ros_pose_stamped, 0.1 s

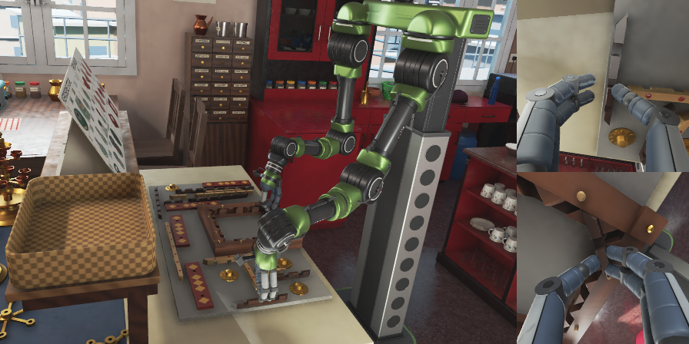R 397 -78 59, -8 -9 -99, -84 -53 12, 5, tips 0 -11 146, 12 12 147, -12 9 145. L 586 407 56, 0 9 -100, 1 -100 -9, 19, tips 0 19 146, 12 -17 146, -12 -17 146. Base. Camera 961 1331 808, -31 -87 -37, -95 31 8
right_pose: {position: {x: 0.3973, y: -0.0777, z: 0.0594}, orientation: {x: 0.875, y: -0.479, z: -0.015, w: 0.061}}
right_gripper: {position: 0.0048}
right_thumb: {thumb_x: 0.0000, thumb_y: -0.0114, thumb_z: 0.1460}
right_index: {index_x: 0.0115, index_y: 0.0122, index_z: 0.1466}
right_middle: {middle_x: -0.0115, middle_y: 0.0089, middle_z: 0.1454}
left_pose: {position: {x: 0.5861, y: 0.4071, z: 0.0560}, orientation: {x: -0.999, y: -0.003, z: 0.002, w: 0.043}}
left_gripper: {position: 0.0194}
left_thumb: {thumb_x: 0.0000, thumb_y: 0.0193, thumb_z: 0.1456}
left_index: {index_x: 0.0115, index_y: -0.0172, index_z: 0.1463}
left_middle: {middle_x: -0.0115, middle_y: -0.0172, middle_z: 0.1463}
base: {forward: 0.0000, left: 0.0000, turn_left: 0.000}

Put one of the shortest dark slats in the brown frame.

right_pose: {position: {x: 0.3972, y: -0.0780, z: 0.0592}, orientation: {x: 0.875, y: -0.479, z: -0.014, w: 0.062}}
right_gripper: {position: 0.0097}
right_thumb: {thumb_x: 0.0000, thumb_y: -0.0139, thumb_z: 0.1454}
right_index: {index_x: 0.0115, index_y: 0.0157, index_z: 0.1465}
right_middle: {middle_x: -0.0115, middle_y: 0.0124, middle_z: 0.1454}
left_pose: {position: {x: 0.5863, y: 0.4072, z: 0.0559}, orientation: {x: -0.999, y: -0.003, z: 0.001, w: 0.043}}
left_gripper: {position: 0.0197}
left_thumb: {thumb_x: 0.0000, thumb_y: 0.0190, thumb_z: 0.1449}
left_index: {index_x: 0.0115, index_y: -0.0175, index_z: 0.1464}
left_middle: {middle_x: -0.0115, middle_y: -0.0175, middle_z: 0.1464}
